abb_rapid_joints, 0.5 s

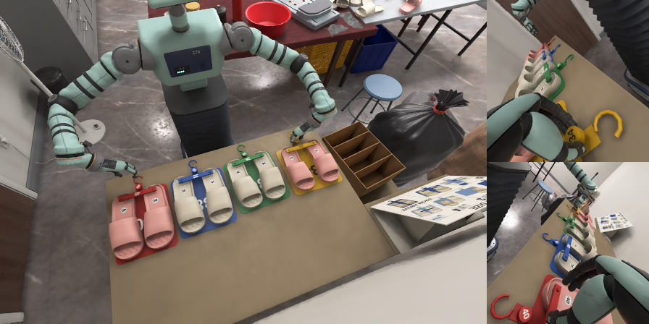R joints 32 73 -14 95 136 -93 -31, 466 -353 927, 1 1 -100, 25 97 2, 40, tips 12 13 104, 17 66 105, 3 66 106. L joints 27 64 -15 81 131 -95 -48, 464 390 828, 1 -2 -100, -17 98 -2, 19, tips 13 -22 104, 18 -53 105, 4 -53 105. Torso joints 222. Base. Camera 988 -51 1715, -48 16 -86, 31 95 0
T_ROB_R: MoveAbsJ [31.6,73.1,-14.1,94.8,135.6,-93.3,-30.8], vmax, fine, tool0;
T_ROB_R: g_MoveTo 39.8;
T_ROB_R: Set_thumb [12.1,13.4,104.3];
T_ROB_R: Set_index [17.4,65.6,105.1];
T_ROB_R: Set_middle [3.1,66.0,105.5];
T_ROB_L: MoveAbsJ [27.0,64.1,-14.7,81.5,131.2,-95.4,-48.4], vmax, fine, tool0;
T_ROB_L: g_MoveTo 18.9;
T_ROB_L: Set_thumb [12.9,-22.0,104.4];
T_ROB_L: Set_index [18.1,-53.4,105.4];
T_ROB_L: Set_middle [3.7,-53.4,105.3];
Set_torso [222.2];
Set_base [0.0,0.0,0.0];

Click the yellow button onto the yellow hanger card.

T_ROB_R: g_MoveTo 39.6;
T_ROB_R: Set_thumb [12.2,13.5,104.4];
T_ROB_R: Set_index [18.1,65.4,105.3];
T_ROB_R: Set_middle [3.1,66.1,105.5];
T_ROB_L: MoveAbsJ [26.1,63.1,-14.6,80.8,130.2,-94.7,-49.9], vmax, fine, tool0;
T_ROB_L: g_MoveTo 3.9;
T_ROB_L: Set_thumb [13.1,-29.5,103.2];
T_ROB_L: Set_index [17.7,-49.3,104.3];
T_ROB_L: Set_middle [3.4,-49.8,104.0];
Set_base [-0.1,-0.1,0.0];
